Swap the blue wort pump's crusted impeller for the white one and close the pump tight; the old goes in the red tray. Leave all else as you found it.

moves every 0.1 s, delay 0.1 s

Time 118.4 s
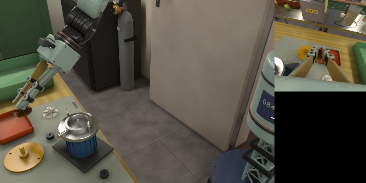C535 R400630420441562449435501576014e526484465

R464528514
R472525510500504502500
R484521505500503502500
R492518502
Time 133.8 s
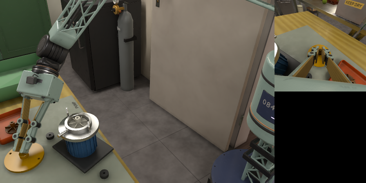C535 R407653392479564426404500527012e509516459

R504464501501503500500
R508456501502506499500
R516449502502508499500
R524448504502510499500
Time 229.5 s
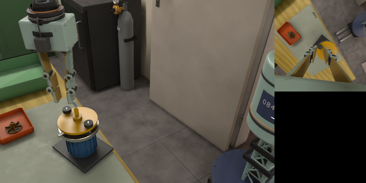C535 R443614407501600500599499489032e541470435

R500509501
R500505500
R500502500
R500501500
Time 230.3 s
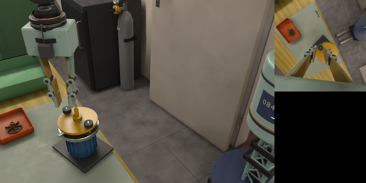C535 R443617408500600500600500494032e540471434

R500518500
R500513500
R500506500
hold
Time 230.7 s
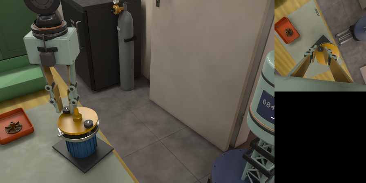C535 R443624408500600500600500494032e538474434

hold
R500499500500500500483
hold
hold
hold
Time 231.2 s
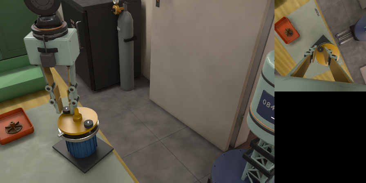C535 R443624408500600500600500494028e538474434

hold
hold
hold
R499500500500503500500
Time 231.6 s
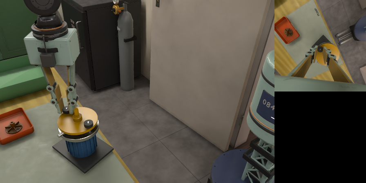C535 R443624408500600500600500494024e538474434

R499500500500508500500
R499500500500521500500
R499500500500535500500
R500500500500542500500
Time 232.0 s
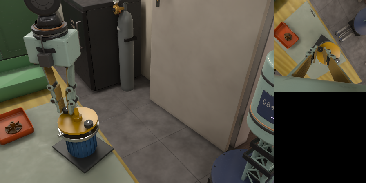C535 R443624408500600500597500474024e538474434

R500500500500543500500
R500500500500543500500
R500500500500543500500
R500500500500543500500
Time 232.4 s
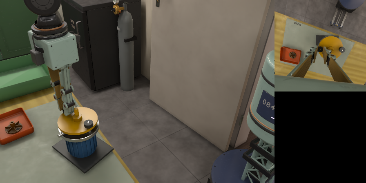C535 R443624408500600500563500423024e538474434

R500500500500543500500
R500500500500543500500
R500500500500543500500
R500500499500543500500
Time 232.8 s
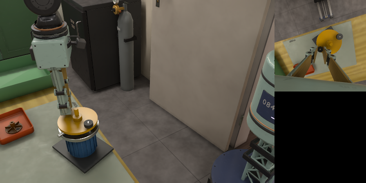C535 R443624408500600500506500400024e538474434

R500500499500543500500
R500500499500543500500
R500500499500543500500
R500500499500543500500
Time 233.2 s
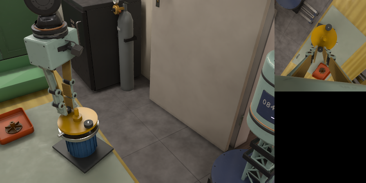C535 R443624408500600500447500415024e538474434

R500500499500543500500
R500500499500543500500
R500500498500541500500
R500500498500529500500
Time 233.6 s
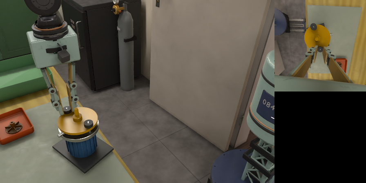C535 R443624408500600500408500462024e538474434

hold
hold
hold
R499500498499507500500
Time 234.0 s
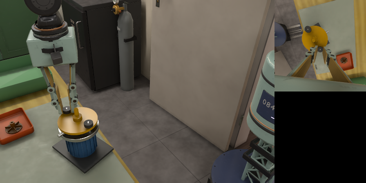C535 R443624408500600501402500479024e538474434

R499500498499515500500
R499500498499518500500
R499500498499518500500
R499500498499519500500
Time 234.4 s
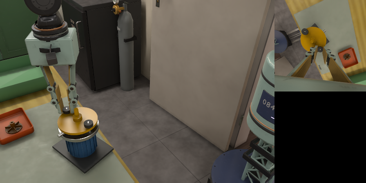C535 R443624408500600501400500498024e538474434

R499500498499518500500
R499500498499514500500
R499500498499510500500
R499500498499508500500
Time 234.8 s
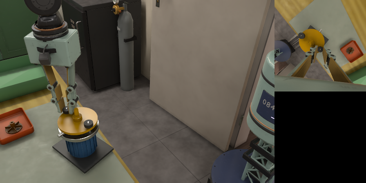C535 R443624408500600501402500519024e538474434

R499500498499507500500
R499500498499507500500
R499500498499507500500
R499500498499507500500
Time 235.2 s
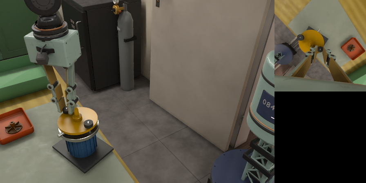C535 R443624408500600501404500527024e538474434

R499500498499507500500
R499500498499508500500
R499500498499508500500
R499500498499508500500
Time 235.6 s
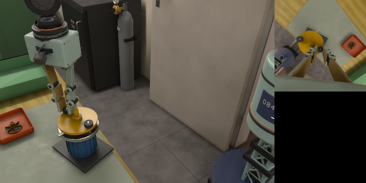C535 R443624408500600501407500536024e538474434

R500500500500499500500
hold
hold
hold
